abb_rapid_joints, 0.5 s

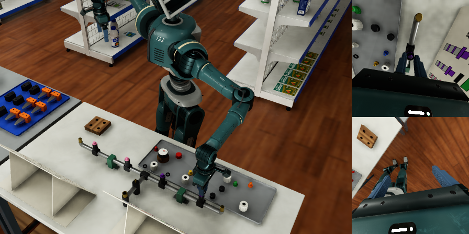R joints -11 113 36 129 -58 93 -131, 300 -296 1226, 0 0 -100, 0 -100 0, 110. L joints 107 111 -118 82 -95 78 -84, 213 676 972, 0 0 -100, 84 55 0, 20. Torso joints 507. Base. Camera 721 1441 2127, -34 -68 -65, -90 44 1
T_ROB_R: MoveAbsJ [-11.4,112.8,35.9,128.6,-58.0,93.3,-131.0], vmax, fine, tool0;
T_ROB_R: g_MoveTo 110.0;
T_ROB_L: MoveAbsJ [107.1,111.1,-117.6,82.2,-94.8,77.6,-83.8], vmax, fine, tool0;
T_ROB_L: g_MoveTo 19.7;
Set_torso [507.2];
Set_base [0.0,0.0,0.0];

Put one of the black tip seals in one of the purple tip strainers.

T_ROB_L: MoveAbsJ [106.6,110.2,-120.9,82.2,-93.9,74.0,-82.8], vmax, fine, tool0;
T_ROB_L: g_MoveTo 15.8;
Set_base [-0.1,0.0,0.0];
